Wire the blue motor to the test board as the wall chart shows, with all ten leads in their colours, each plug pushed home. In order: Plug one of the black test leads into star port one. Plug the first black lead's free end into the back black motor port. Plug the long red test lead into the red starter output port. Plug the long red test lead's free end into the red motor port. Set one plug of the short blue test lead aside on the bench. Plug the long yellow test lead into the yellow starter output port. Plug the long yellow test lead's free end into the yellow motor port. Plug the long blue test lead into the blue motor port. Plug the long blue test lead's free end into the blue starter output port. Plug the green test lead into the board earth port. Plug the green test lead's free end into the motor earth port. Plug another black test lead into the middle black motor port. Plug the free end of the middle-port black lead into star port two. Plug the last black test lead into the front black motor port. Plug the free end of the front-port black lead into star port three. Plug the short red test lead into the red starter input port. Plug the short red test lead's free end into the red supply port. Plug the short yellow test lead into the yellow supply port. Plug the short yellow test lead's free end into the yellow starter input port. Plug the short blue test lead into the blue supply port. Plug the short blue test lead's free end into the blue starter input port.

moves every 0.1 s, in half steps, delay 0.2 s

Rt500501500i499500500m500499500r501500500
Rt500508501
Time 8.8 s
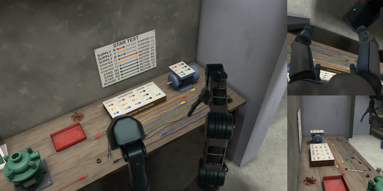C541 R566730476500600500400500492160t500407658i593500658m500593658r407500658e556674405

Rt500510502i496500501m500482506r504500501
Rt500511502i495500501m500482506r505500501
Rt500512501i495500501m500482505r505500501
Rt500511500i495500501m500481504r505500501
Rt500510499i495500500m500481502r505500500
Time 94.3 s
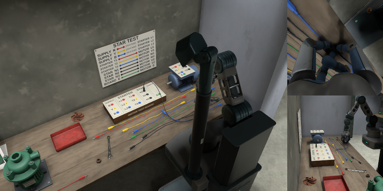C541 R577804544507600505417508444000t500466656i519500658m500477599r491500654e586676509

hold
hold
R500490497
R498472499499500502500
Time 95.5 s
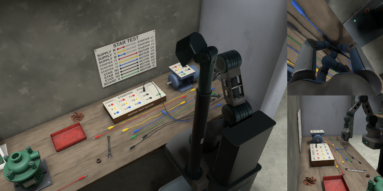C541 R577796544505600504417506444000t500466658i522500660m500477599r498500649e589672503

Rt500510503i486500494r513500489
Rt500510503i483500493
Rt500510502i483500493
Rt500513499r509500493
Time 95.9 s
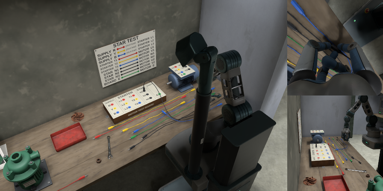C541 R577796544505600504417506444000t500472659i523500660m500477599r500500647e589672503

Rt500519495r508500495
Rt500523489i482500492
Rt500499496
Rt500490499
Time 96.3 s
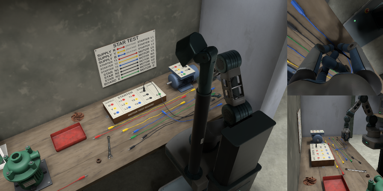C541 R577796544505600504417506444000t500485660i524500661m500477599r503500645e589672503

Rt500494499
Rt500499500
hold
hold
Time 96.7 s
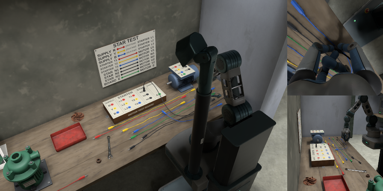C541 R577796544505600504417506444000t500482657i524500661m500477599r503500645e589672503

hold
R500488500502508501500
R500474500505516504500
R502454504506524505500
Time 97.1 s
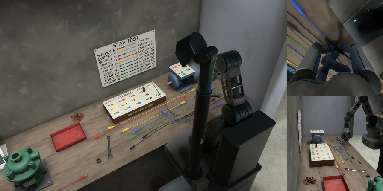C541 R577796544505600504417506444000t500483657i524500661m500477599r503500645e589672503

R502440510506532508500
R505430519508536509500
R505426525506536508500
R505422528505534509500
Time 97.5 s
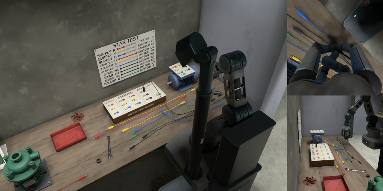C541 R577787545502600507409505459000t500483657i524500661m500477599r503500645e593668495

R504424529505534509500
R505424528505536509500
R504424529505536509500
R503428534505534512500
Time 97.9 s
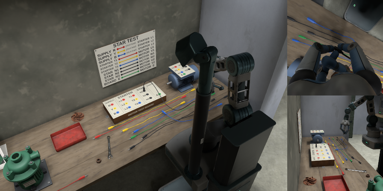C541 R579770551498599512401500485000t500484657i524500661m500477599r503500645e598665486

R503432537505534512500
R501438543504534511500
R499446548503534513500
R497452557503534513500
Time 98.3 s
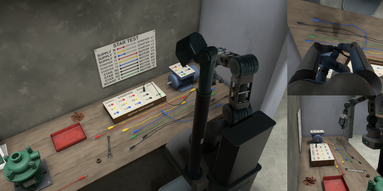C541 R579754558494598517401492511000t500484657i524500661m500477599r503500645e600664481

R496458561503536513500
R493464567504534514500
R492470572504534514500
R492472575503534515500e498514553
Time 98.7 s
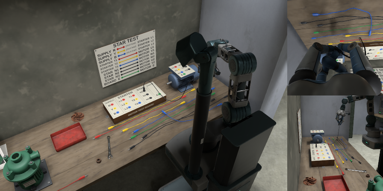C541 R579743569490597521408483536000t500484657i524500661m500477599r503500645e599664487

R490474578503534515500e498518556
R491474576503534515500
R488476576503534515500
R487480575502534517500
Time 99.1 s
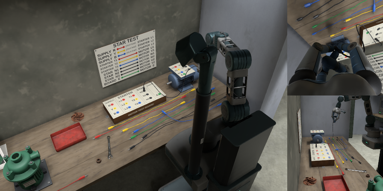C541 R577737585486596526423473557000t500484657i524500661m500477599r503500645e598667498

R485484574502532517500
R481492570502532517500
R476502566502532517500
R472512562502532520500
